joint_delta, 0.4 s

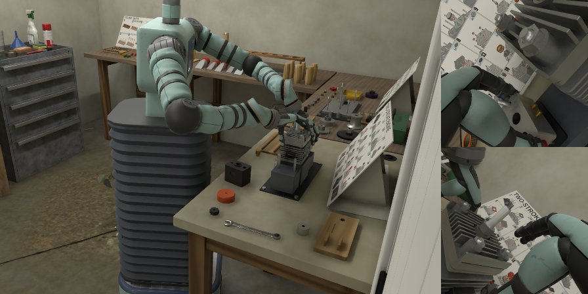R joints 23 73 -43 127 14 -37 77, 461 -220 192, 45 22 -86, 79 36 50, 81, tips 13 -10 103, 18 89 104, 3 89 105. L joints 67 16 -69 78 55 -79 74, 519 -71 119, 4 9 -100, -89 45 1, 59, tips 12 -5 105, 17 -77 107, 4 -76 105. Torso joints 321. Base. Camera 257 -1465 694, -3 91 -41, 100 5 3

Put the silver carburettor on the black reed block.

Rt500500500i500500500m500500500 L487492492482478523493485t501480499i500507500m501512499 B500500500
